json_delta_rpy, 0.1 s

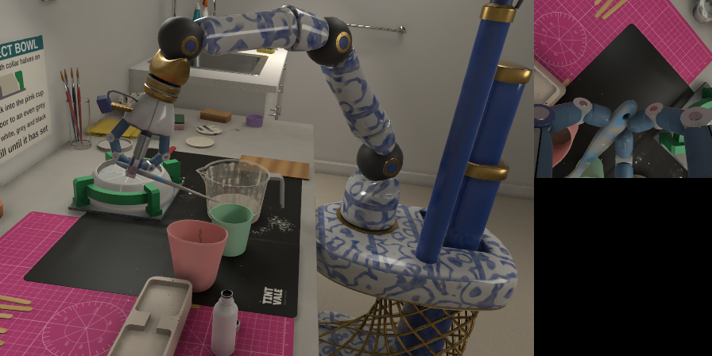R 568 332 198, 32 14 -94, 28 -96 -5, 15, tips 0 -21 130, 10 7 129, -11 8 130. Base. Camera 294 1059 549, 3 -91 -41, -99 -8 10

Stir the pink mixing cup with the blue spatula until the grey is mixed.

{"arm": {"position": {"x": 0.6, "y": -0.3, "z": -23.5}, "rotation": {"roll": -1.1, "pitch": 2.5, "yaw": -0.5}, "grip": 0.01}}
